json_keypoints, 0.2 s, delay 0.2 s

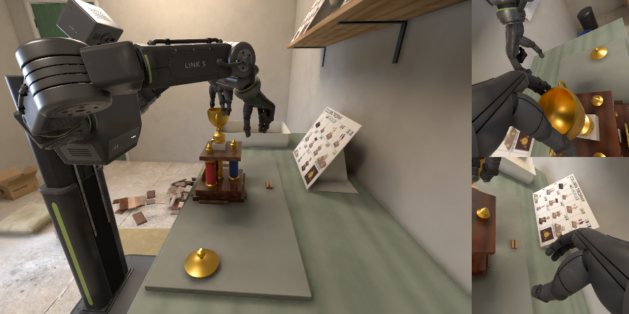R 584 -131 286, 0 1 -100, 64 77 1, 48, tips 13 9 105, 20 70 106, 6 69 106, -8 34 55, -18 33 50. L 462 21 315, -1 0 -100, -59 81 0, 81, tips 13 11 103, 20 -89 104, 5 -89 105, -8 -34 55, -18 -33 49. Base. Camera 567 -709 440, -6 93 -37, 100 6 0
{"right": {"points": [584.2, -131.3, 406.1, 562.5, -156.9, 285.9, 606.4, -104.4, 286.2], "thumb": [12.7, 8.6, 104.7], "index": [19.6, 69.9, 105.7], "middle": [5.6, 69.2, 105.5], "ring": [-8.3, 33.8, 55.5], "little": [-18.0, 33.1, 49.6]}, "left": {"points": [463.0, 21.3, 434.7, 432.6, 62.0, 314.9, 491.9, -19.2, 314.4], "thumb": [12.9, 10.8, 103.2], "index": [20.0, -88.9, 104.2], "middle": [4.7, -89.1, 105.4], "ring": [-8.5, -33.8, 55.3], "little": [-18.1, -33.3, 49.2]}, "base": [0.0, 0.0, 0.000]}

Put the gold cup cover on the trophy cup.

{"right": {"points": [553.5, -184.7, 360.1, 535.7, -204.5, 240.0, 571.6, -163.5, 240.3], "thumb": [12.7, 16.9, 104.3], "index": [19.6, 61.2, 105.2], "middle": [5.6, 63.3, 105.0], "ring": [-8.3, 33.9, 55.4], "little": [-17.4, 33.2, 48.9]}, "left": {"points": [473.3, 46.3, 461.5, 438.5, 82.9, 341.6, 507.1, 9.2, 341.4], "thumb": [12.8, 10.5, 103.3], "index": [20.1, -89.0, 104.2], "middle": [4.7, -89.3, 105.3], "ring": [-8.5, -33.8, 55.2], "little": [-17.9, -33.3, 49.3]}, "base": [0.0, -0.1, 0.000]}
